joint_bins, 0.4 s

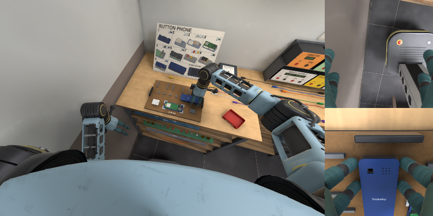R joints 64 30 -77 76 70 -83 -127, 532 -149 876, 0 3 -100, -99 15 1, 52, tips 19 -34 130, 19 34 131, -19 34 131, -19 -34 131. L joints -20 -1 12 133 4 -114 80, 289 292 853, 0 0 -100, 0 -100 0, 112, tips 19 66 131, 19 -66 131, -19 -66 131, -19 66 131. Torso joints 756. Base. Camera 120 8 1440, 50 6 -86, 12 -99 0

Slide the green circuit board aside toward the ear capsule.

131 130 130 133 130 123 130 127 128 127 129 128 128 128 128 129 128 128 127 128 128 128 128 128 128 128 128 255 128 128 128 128 128 128 128 128 128 128 128 128 128 128 128 128
